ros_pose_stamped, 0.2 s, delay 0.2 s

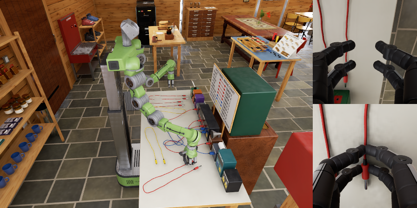R 425 -525 815, -5 -3 -100, -42 91 -1, 0, tips 18 -4 146, 18 6 146, -18 12 146, -18 -11 146. L 399 412 903, 0 0 -100, 0 100 0, 30, tips 18 23 147, 18 -23 147, -18 -23 147, -18 23 147. Base. Camera 186 -1363 1918, 2 82 -57, 100 -5 -3
right_pose: {position: {x: 0.4249, y: -0.5251, z: 0.8151}, orientation: {x: 0.212, y: -0.977, z: 0.011, w: 0.030}}
right_gripper: {position: 0.0000}
right_thumb: {thumb_x: 0.0184, thumb_y: -0.0037, thumb_z: 0.1458}
right_index: {index_x: 0.0184, index_y: 0.0063, index_z: 0.1461}
right_middle: {middle_x: -0.0184, middle_y: 0.0119, middle_z: 0.1456}
right_ring: {ring_x: -0.0184, ring_y: -0.0113, ring_z: 0.1458}
left_pose: {position: {x: 0.3988, y: 0.4119, z: 0.9025}, orientation: {x: 0.001, y: -1.000, z: 0.000, w: 0.002}}
left_gripper: {position: 0.0300}
left_thumb: {thumb_x: 0.0184, thumb_y: 0.0232, thumb_z: 0.1468}
left_index: {index_x: 0.0184, index_y: -0.0229, index_z: 0.1468}
left_middle: {middle_x: -0.0184, middle_y: -0.0229, middle_z: 0.1468}
left_ring: {ring_x: -0.0184, ring_y: 0.0229, ring_z: 0.1468}
base: {forward: 0.0000, left: 0.0000, turn_left: 0.000}

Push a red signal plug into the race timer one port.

right_pose: {position: {x: 0.4237, y: -0.5244, z: 0.8142}, orientation: {x: 0.212, y: -0.977, z: 0.009, w: 0.034}}
right_thumb: {thumb_x: 0.0184, thumb_y: 0.0277, thumb_z: 0.1222}
right_index: {index_x: 0.0184, index_y: -0.0374, index_z: 0.1084}
right_middle: {middle_x: -0.0184, middle_y: -0.0340, middle_z: 0.1109}
right_ring: {ring_x: -0.0184, ring_y: 0.0353, ring_z: 0.1101}
left_pose: {position: {x: 0.3990, y: 0.4118, z: 0.9026}, orientation: {x: 0.001, y: -1.000, z: 0.000, w: 0.002}}
left_gripper: {position: 0.0301}
left_thumb: {thumb_x: 0.0184, thumb_y: 0.0228, thumb_z: 0.1474}
left_index: {index_x: 0.0184, index_y: -0.0226, index_z: 0.1469}
left_middle: {middle_x: -0.0184, middle_y: -0.0226, middle_z: 0.1469}
left_ring: {ring_x: -0.0184, ring_y: 0.0226, ring_z: 0.1469}
base: {forward: 0.0002, left: 0.0000, turn_left: 0.000}
